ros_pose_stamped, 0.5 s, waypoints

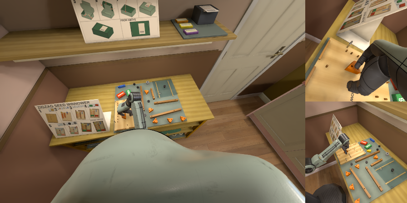R 526 53 71, -2 -8 -100, 39 92 -8, 25, tips 19 24 148, 20 84 148, 8 52 89, -13 48 79. Base. Head -20 57. Camera 91 -24 855, 52 -19 -83, -34 -94 0
pose: {position: {x: 0.5264, y: 0.0530, z: 0.0714}, orientation: {x: -0.198, y: -0.979, z: 0.041, w: 0.003}}
gripper: {position: 0.0248}
thumb: {thumb_x: 0.0192, thumb_y: 0.0243, thumb_z: 0.1484}
index: {index_x: 0.0199, index_y: 0.0843, index_z: 0.1481}
middle: {middle_x: 0.0084, middle_y: 0.0522, middle_z: 0.0894}
ring: {ring_x: -0.0134, ring_y: 0.0482, ring_z: 0.0794}
base: {forward: 0.0000, left: 0.0000, turn_left: 0.000}
head: {pan: -0.350, tilt: 0.990}

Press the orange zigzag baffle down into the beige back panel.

pose: {position: {x: 0.5236, y: 0.0497, z: 0.0751}, orientation: {x: -0.198, y: -0.978, z: 0.059, w: 0.011}}
gripper: {position: 0.0285}
thumb: {thumb_x: 0.0194, thumb_y: 0.0241, thumb_z: 0.1491}
index: {index_x: 0.0189, index_y: 0.0918, index_z: 0.1506}
middle: {middle_x: 0.0083, middle_y: 0.0522, middle_z: 0.0895}
ring: {ring_x: -0.0133, ring_y: 0.0483, ring_z: 0.0794}
